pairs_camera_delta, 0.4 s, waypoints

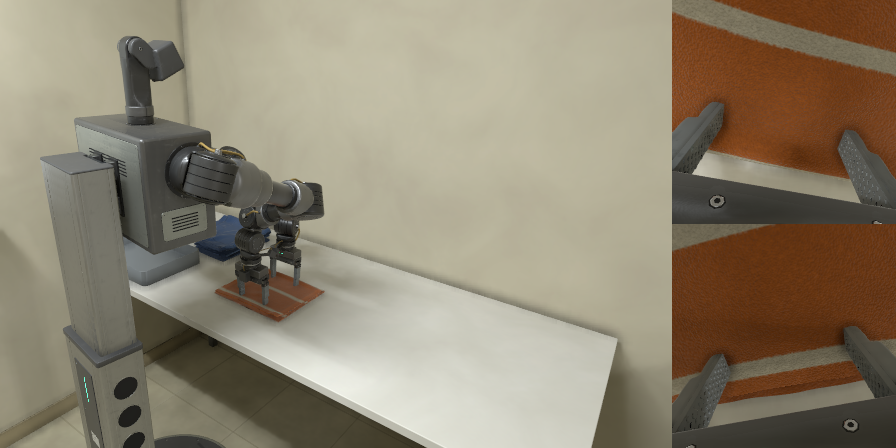R -280 244 1634, -1 92 40, 83 23 -51, 95. L -188 198 1762, -7 94 32, -83 -23 51, 96. Base. Camera 850, 4 -93 -36

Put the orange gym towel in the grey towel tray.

R: rotation rx=+0.1 ry=+0.0 rz=+0.0 grip=-3 | L: position x=+0 y=+0 z=+1 rotation rx=+0.0 ry=+0.1 rz=-0.2 grip=-2 | base forward=+0 left=+0 turn_left=+0.0
